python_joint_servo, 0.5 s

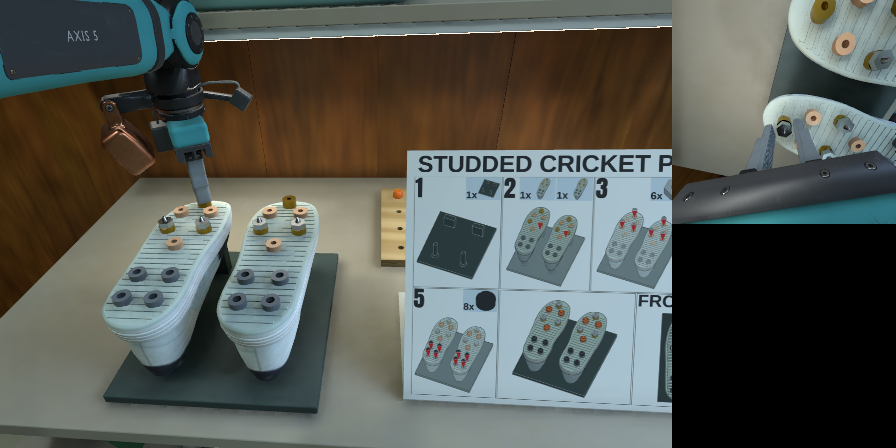R joints 20 -9 108 0 80 -122, 535 -172 163, 0 0 -100, -98 -21 0, 27. Base. Camera -83 -265 478, 82 -15 -55, -21 -98 -5
arm.servo_j([0.349, -0.154, 1.891, 0.001, 1.400, -2.133])
arm.gripper.move(0.027)
base.move(0.000, 0.000, 0.000)

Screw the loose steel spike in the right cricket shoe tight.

arm.servo_j([0.348, -0.153, 1.890, 0.001, 1.403, -1.637])
arm.gripper.move(0.013)
